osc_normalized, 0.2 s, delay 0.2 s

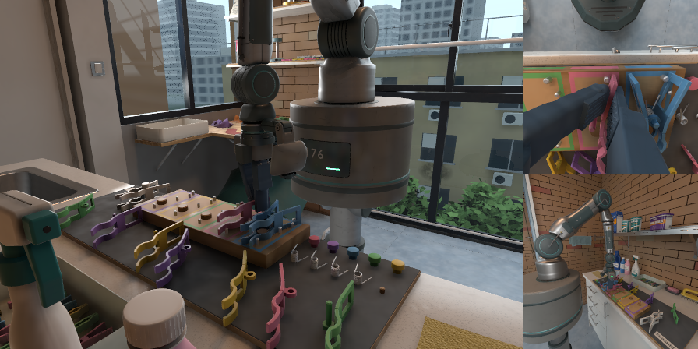R 411 -17 71, 1 2 -100, 32 95 2, 4. Base. Camera 967 414 347, -76 -58 -28, -60 80 -3

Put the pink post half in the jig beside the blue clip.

[0.000, 0.002, -0.002, 0.000, 0.000, 0.000, 1.00, 0.000, 0.000, 0.000]
